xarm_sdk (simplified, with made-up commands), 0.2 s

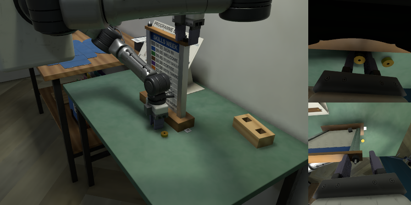R 472 -119 1074, 0 0 -100, 12 -99 0, 50. L 390 -69 732, 0 0 -100, -13 -99 0, 27. Camera -94 -813 1337, 46 73 -50, 85 -53 1
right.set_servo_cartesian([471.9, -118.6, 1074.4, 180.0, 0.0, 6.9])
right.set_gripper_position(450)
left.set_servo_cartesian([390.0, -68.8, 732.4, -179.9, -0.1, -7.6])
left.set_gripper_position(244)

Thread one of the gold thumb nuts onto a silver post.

right.set_servo_cartesian([471.1, -118.1, 1092.4, 179.9, 0.1, 6.9])
right.set_gripper_position(451)
left.set_servo_cartesian([390.0, -68.7, 749.4, -179.9, -0.2, -7.6])
left.set_gripper_position(2)
